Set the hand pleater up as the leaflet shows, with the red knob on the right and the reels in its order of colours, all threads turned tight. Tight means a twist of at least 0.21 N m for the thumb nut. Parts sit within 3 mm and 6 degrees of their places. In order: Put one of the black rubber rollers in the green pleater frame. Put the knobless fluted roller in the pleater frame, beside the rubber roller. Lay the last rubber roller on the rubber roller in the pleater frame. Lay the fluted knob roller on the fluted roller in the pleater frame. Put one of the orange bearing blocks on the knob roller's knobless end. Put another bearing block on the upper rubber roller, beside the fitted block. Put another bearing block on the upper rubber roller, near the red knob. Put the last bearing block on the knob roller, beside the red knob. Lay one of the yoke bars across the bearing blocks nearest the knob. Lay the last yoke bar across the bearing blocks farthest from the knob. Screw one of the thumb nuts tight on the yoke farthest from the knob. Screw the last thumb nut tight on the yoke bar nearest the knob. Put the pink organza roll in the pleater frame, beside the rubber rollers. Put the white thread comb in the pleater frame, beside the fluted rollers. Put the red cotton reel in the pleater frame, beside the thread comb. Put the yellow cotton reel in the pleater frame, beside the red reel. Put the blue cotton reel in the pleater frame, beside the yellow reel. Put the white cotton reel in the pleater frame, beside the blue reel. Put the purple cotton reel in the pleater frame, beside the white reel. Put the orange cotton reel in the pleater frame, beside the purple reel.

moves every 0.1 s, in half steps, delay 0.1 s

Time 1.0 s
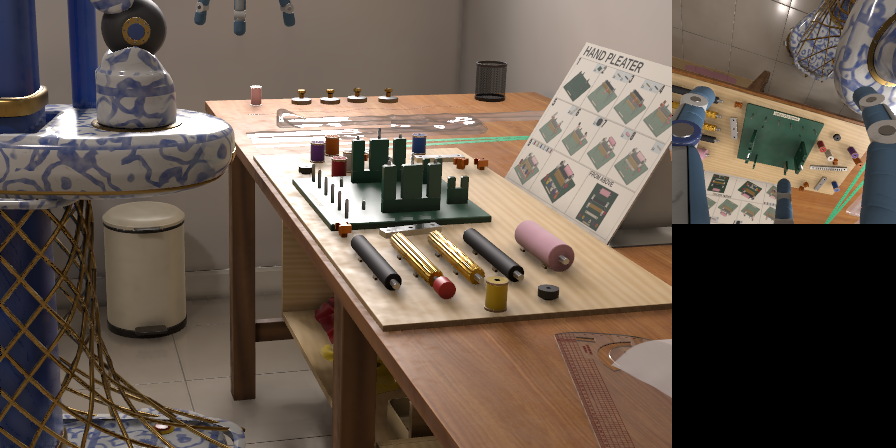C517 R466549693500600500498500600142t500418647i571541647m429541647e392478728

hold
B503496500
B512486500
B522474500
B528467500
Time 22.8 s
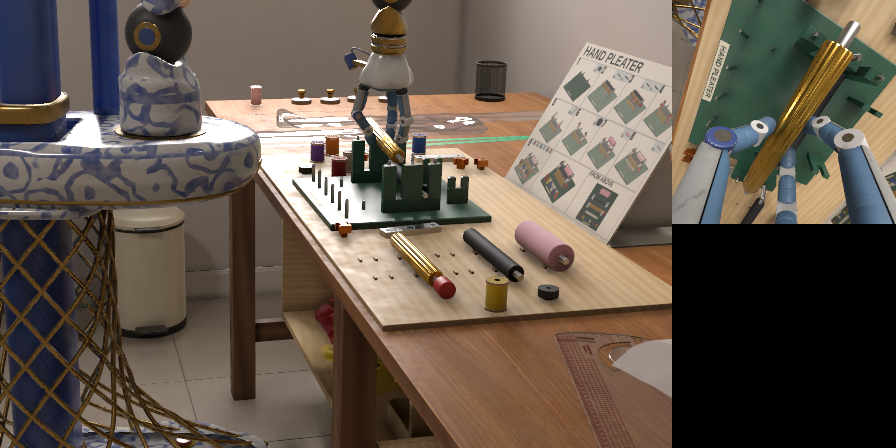C517 R524602722498600508598500522032t500482648i519516650m477518651e465484718

R499512498
R501506496
R501502491497500499500
R500504494493500498500
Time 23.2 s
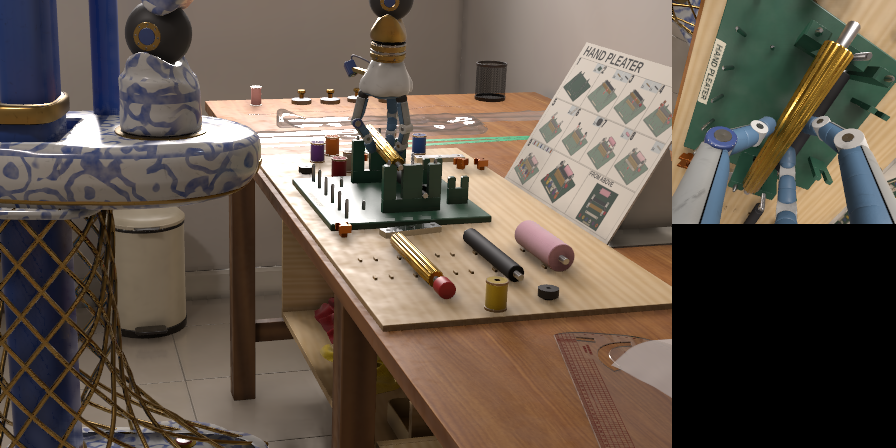C517 R524605722498600508598500521032t500482648i519516650m477518651e467485718

R499506498489500498500
R500508500486500496500
R500506500488500496500
R500502500
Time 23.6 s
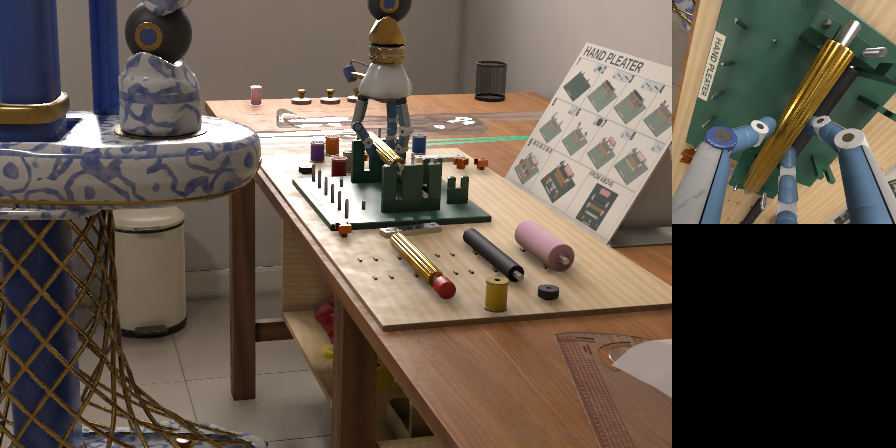C517 R524606721500600502598500521032t500482648i520517650m478519651e467485720

R499498498496500499500
hold
hold
R500498500
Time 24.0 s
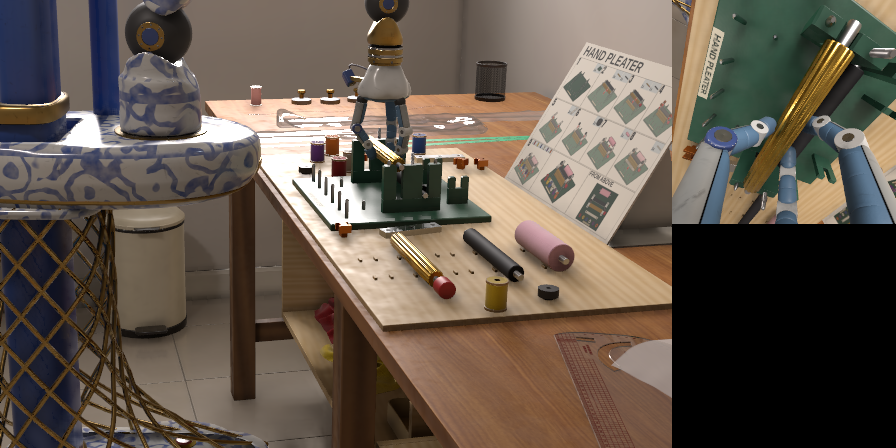C517 R524607721501600498598500521032t500482648i520517650m478519651e467485722

R499500503
R499512503
R498524501
R500538500
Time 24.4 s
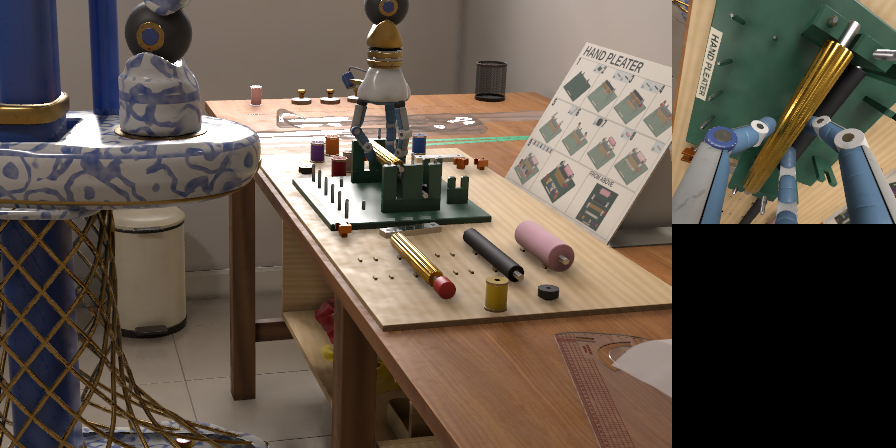C517 R524609721501600498598500521032t500482648i519517650m478519651e468485722

R500544500
R500540500
R498530501
R498516501
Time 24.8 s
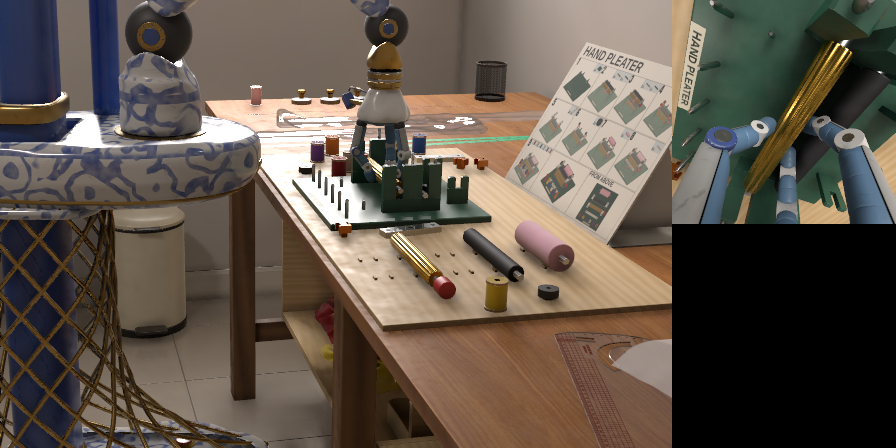C517 R524619721501600498598500521032t500483648i519517650m478519651e475490721

hold
hold
R500500500t500511495i497494498m501495499
Rt500504499i499497500m500498500
Rt500499500i501500500m499500500
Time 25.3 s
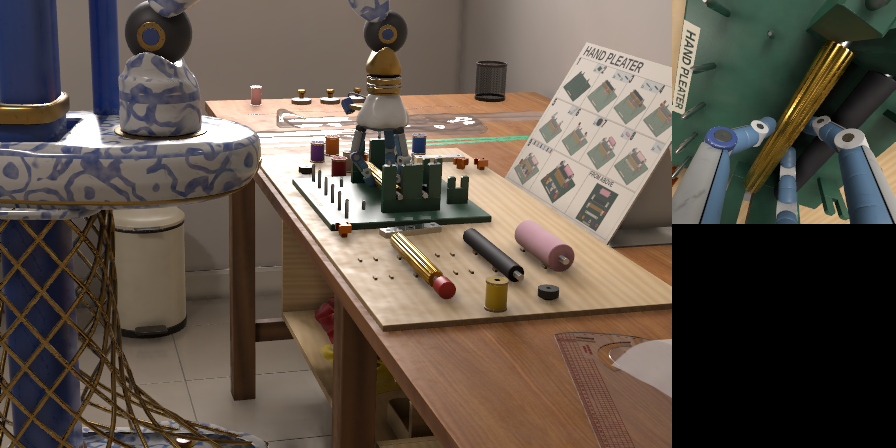C517 R524620722501600498598500521032t500483648i519517650m478519651e476490721

R500496500t500499500i502500500m499500500
R500484500t500498500i502501500m498501500
R499468498t500498499i503501499m497501499
R502444495t500495499i504500499m496501499
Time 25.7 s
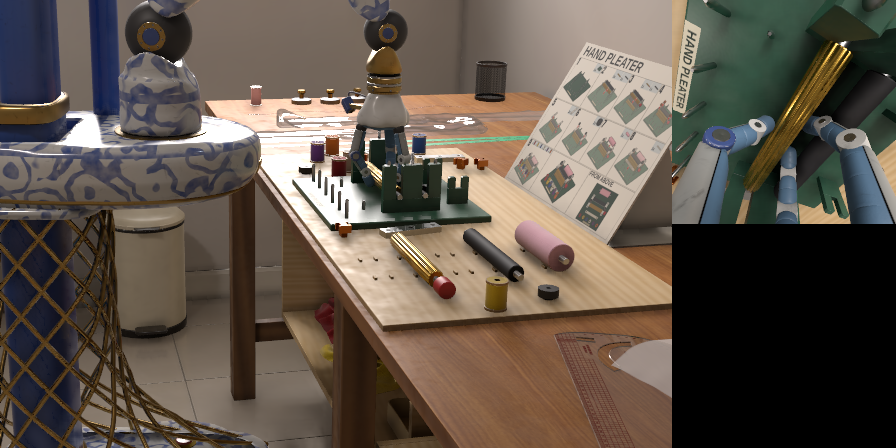C517 R524619722501600498598500521036t500480649i521518650m477520651e475490722

R506426487t500491499i506500498m495499498
R518418466t500487499i509501498m493500497
R529424443503500501500t500488499i508501498m494499497
R541444423t500493499m497499498
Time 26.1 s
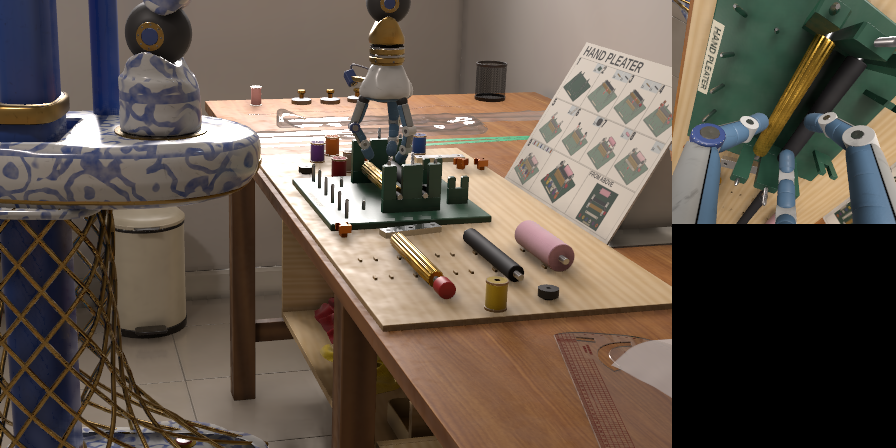C517 R526603717501600498598499521050t500469647i528518648m471519648e465484719

R548464412500498500500i502500499
R551482407500498500500
R552494404
R552506404500498500500i500499500
